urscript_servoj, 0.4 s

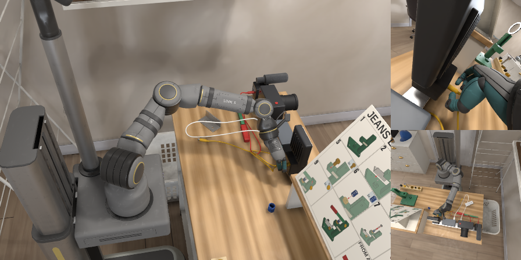R joints 120 -72 107 79 30 61 98, 577 51 57, 26 -1 -96, -4 -100 0, 11, tips 14 22 90, 14 57 92, 5 36 61. Torso joints 543. Base. Camera 155 -694 1030, 12 70 -70, 99 -17 0
servoj([2.0966, -1.2526, 1.8622, 1.3712, 0.5200, 1.0731, 1.7042])
rq_move(219)
set_thumb([0.014, 0.022, 0.090])
set_index([0.014, 0.057, 0.092])
set_middle([0.005, 0.036, 0.061])
set_torso([0.543])
set_base([0.000, 0.000, 0.0000])

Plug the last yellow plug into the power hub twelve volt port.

servoj([1.8279, -1.1053, 1.7272, 1.6919, 0.4635, 1.0494, 1.6439])
rq_move(217)
set_index([0.014, 0.056, 0.092])
set_middle([0.005, 0.036, 0.062])
set_base([0.000, 0.000, -0.0001])
